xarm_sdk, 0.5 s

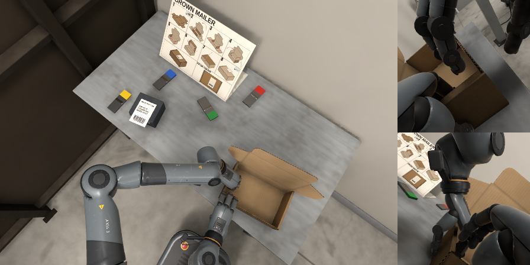R 430 89 894, 51 3 -86, 86 3 51, 52, tips 17 13 123, 27 81 124, 6 81 124, -16 81 121. L 515 105 826, 1 0 -100, -2 100 0, 3, tips 17 -41 121, 25 -60 124, 6 -61 124, -14 -61 120. Base. Camera 360 163 1827, 28 14 -95, 49 -87 1
right.set_servo_cartesian([429.9, 88.9, 894.2, 149.5, -0.5, 92.1])
right.set_gripper_position(457)
right.move_thumb(16.8, 12.7, 123.4)
right.move_index(26.7, 81.1, 124.4)
right.move_middle(5.6, 80.6, 124.0)
right.move_ring(-15.6, 81.1, 121.1)
left.set_servo_cartesian([514.7, 104.7, 825.6, 179.9, 0.7, -179.0])
left.set_gripper_position(28)
left.move_thumb(16.9, -40.6, 121.1)
left.move_index(24.7, -60.0, 123.8)
left.move_middle(5.6, -60.7, 123.8)
left.move_ring(-13.9, -61.1, 119.7)
base.move(0.0, 0.0, 0.0)

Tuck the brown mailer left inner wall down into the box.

right.set_servo_cartesian([429.8, 88.4, 879.9, 149.6, -0.5, 92.1])
right.set_gripper_position(454)
right.move_thumb(16.9, 12.6, 123.4)
right.move_index(27.1, 81.3, 124.4)
right.move_ring(-15.5, 80.7, 121.0)
left.set_servo_cartesian([513.6, 104.8, 820.5, 179.7, 0.4, -178.8])
left.set_gripper_position(4)
left.move_thumb(24.3, -70.7, 105.0)
left.move_index(23.7, -42.0, 116.7)
left.move_middle(5.6, -51.1, 119.8)
left.move_ring(-13.9, -57.6, 119.0)
